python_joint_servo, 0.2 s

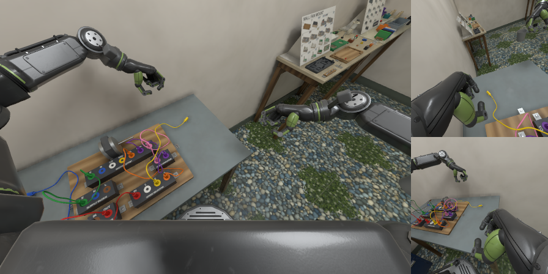R joints 54 77 -63 107 135 -53 -9, 383 -213 197, -42 63 -65, 83 55 0, 12, tips 17 28 106, 17 66 108, 6 44 74, -10 41 66, -21 39 60. L joints 96 48 -97 75 126 -62 -24, 549 200 222, -25 -22 -94, -67 75 1, 12, tips 17 -28 107, 17 -66 108, 6 -44 74, -10 -40 66, -22 -39 60. Torso joints 429. Base. Head 0 56. Camera 94 -1 586, 56 0 -83, 0 -100 0
right.servo_j([0.948, 1.349, -1.103, 1.875, 2.364, -0.929, -0.166])
right.gripper.move(0.012)
right.move_thumb(0.017, 0.028, 0.106)
right.move_index(0.017, 0.066, 0.108)
right.move_middle(0.006, 0.044, 0.074)
right.move_ring(-0.010, 0.041, 0.066)
right.move_little(-0.021, 0.039, 0.060)
left.servo_j([1.671, 0.840, -1.687, 1.307, 2.205, -1.079, -0.414])
left.gripper.move(0.012)
left.move_thumb(0.017, -0.028, 0.107)
left.move_index(0.017, -0.066, 0.108)
left.move_middle(0.006, -0.044, 0.074)
left.move_ring(-0.010, -0.040, 0.066)
left.move_little(-0.022, -0.039, 0.060)
torso.move(0.429)
base.move(0.000, 0.000, 0.000)
head.move(0.002, 0.979)

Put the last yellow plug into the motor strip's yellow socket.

right.servo_j([0.948, 1.351, -1.102, 1.878, 2.365, -0.929, -0.165])
right.move_thumb(0.017, 0.028, 0.107)
right.move_little(-0.021, 0.039, 0.059)
left.servo_j([1.688, 0.736, -1.707, 1.248, 2.179, -1.101, -0.590])
left.move_index(0.018, -0.066, 0.107)
left.move_middle(0.006, -0.044, 0.075)
left.move_ring(-0.010, -0.040, 0.065)
left.move_little(-0.021, -0.039, 0.059)
head.move(0.002, 0.976)
